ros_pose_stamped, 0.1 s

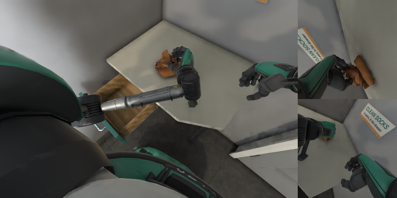R 451 -99 899, 1 1 -100, 86 51 1, 33, tips 15 23 124, 21 71 125, 4 71 125, -13 72 122, -28 73 110. L 509 179 846, 31 85 -42, -94 34 0, 22, tips 15 -29 124, 21 -66 126, 4 -66 125, -12 -63 121, -27 -64 110. Base. Camera 121 37 1261, 38 29 -88, 50 -87 -7
right_pose: {position: {x: 0.4511, y: -0.0994, z: 0.8988}, orientation: {x: 0.497, y: 0.868, z: 0.005, w: 0.002}}
right_gripper: {position: 0.0334}
right_thumb: {thumb_x: 0.0147, thumb_y: 0.0227, thumb_z: 0.1242}
right_index: {index_x: 0.0211, index_y: 0.0711, index_z: 0.1253}
right_middle: {middle_x: 0.0043, middle_y: 0.0712, middle_z: 0.1253}
right_ring: {ring_x: -0.0126, ring_y: 0.0717, ring_z: 0.1217}
right_little: {little_x: -0.0278, little_y: 0.0732, little_z: 0.1097}
left_pose: {position: {x: 0.5085, y: 0.1786, z: 0.8458}, orientation: {x: -0.481, y: 0.690, z: 0.311, w: 0.441}}
left_gripper: {position: 0.0216}
left_thumb: {thumb_x: 0.0153, thumb_y: -0.0291, thumb_z: 0.1242}
left_index: {index_x: 0.0209, index_y: -0.0657, index_z: 0.1255}
left_middle: {middle_x: 0.0040, middle_y: -0.0658, middle_z: 0.1254}
left_ring: {ring_x: -0.0123, ring_y: -0.0628, ring_z: 0.1213}
left_little: {little_x: -0.0274, little_y: -0.0640, little_z: 0.1096}
base: {forward: 0.0000, left: 0.0000, turn_left: 0.000}

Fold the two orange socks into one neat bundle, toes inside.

right_pose: {position: {x: 0.4514, y: -0.0993, z: 0.8987}, orientation: {x: 0.497, y: 0.868, z: 0.005, w: 0.002}}
right_gripper: {position: 0.0333}
right_thumb: {thumb_x: 0.0148, thumb_y: 0.0225, thumb_z: 0.1243}
right_middle: {middle_x: 0.0044, middle_y: 0.0709, middle_z: 0.1253}
right_ring: {ring_x: -0.0125, ring_y: 0.0710, ring_z: 0.1217}
right_little: {little_x: -0.0278, little_y: 0.0734, little_z: 0.1097}
left_pose: {position: {x: 0.5087, y: 0.1788, z: 0.8459}, orientation: {x: -0.481, y: 0.690, z: 0.311, w: 0.441}}
left_gripper: {position: 0.0247}
left_thumb: {thumb_x: 0.0154, thumb_y: -0.0270, thumb_z: 0.1240}
left_index: {index_x: 0.0209, index_y: -0.0666, index_z: 0.1256}
left_middle: {middle_x: 0.0040, middle_y: -0.0667, middle_z: 0.1255}
left_ring: {ring_x: -0.0123, ring_y: -0.0668, ring_z: 0.1213}
left_little: {little_x: -0.0274, little_y: -0.0685, little_z: 0.1096}
base: {forward: 0.0001, left: -0.0001, turn_left: 0.000}
